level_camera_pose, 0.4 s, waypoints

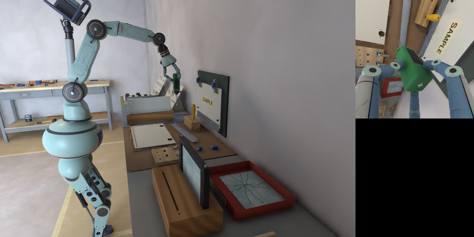R -13 158 1358, 40 92 4, 91 -40 7, 43, tips 0 -30 145, 25 14 146, -27 15 146. Base. Camera 1374, -1 30 95, 100 2 0
R497539590540592504591460507043t500500500i500500500m500500500 B500500500

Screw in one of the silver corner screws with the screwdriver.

R490531555539592498592461493028t500525489i465485478m536484479
